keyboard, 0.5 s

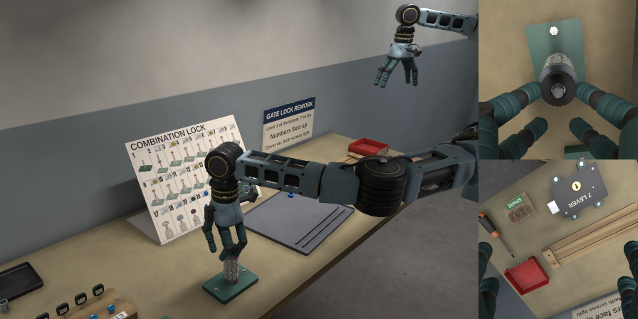R 552 281 1377, 0 100 0, -95 0 -30, 112, tips 19 -66 131, 19 66 131, -19 66 131, -19 -66 131. L -23 547 760, 0 100 0, 60 0 -80, 27, tips 19 22 131, 19 -21 131, -19 -18 130, -19 18 130. Base. Camera 660, 1 39 92, 100 -2 0

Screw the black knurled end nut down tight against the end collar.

L> d2 f1 w20 e63 x17 thumb 0 -6 -3 index 0 8 -4 middle 0 7 -4 ring 0 -8 -3
